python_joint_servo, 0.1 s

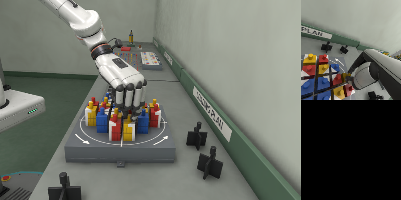R joints -8 9 115 -45 26 49, 660 56 146, 6 1 -100, 96 -26 6, 0, tips 22 50 176, 23 79 178, 9 64 89, -15 61 80, -31 59 73. Torso joints 461. Camera 907 -492 443, -29 88 -37, 94 34 7
arm.servo_j([-0.144, 0.149, 2.013, -0.781, 0.446, 0.850])
arm.gripper.move(0.000)
arm.move_thumb(0.022, 0.050, 0.176)
arm.move_index(0.023, 0.079, 0.178)
arm.move_middle(0.009, 0.064, 0.089)
arm.move_ring(-0.015, 0.061, 0.080)
arm.move_little(-0.031, 0.059, 0.073)
torso.move(0.461)

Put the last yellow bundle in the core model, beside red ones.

arm.servo_j([-0.143, 0.150, 2.010, -0.775, 0.450, 0.841])
arm.move_thumb(0.021, 0.050, 0.176)
arm.move_index(0.023, 0.078, 0.178)
arm.move_ring(-0.014, 0.060, 0.080)
arm.move_little(-0.030, 0.059, 0.073)
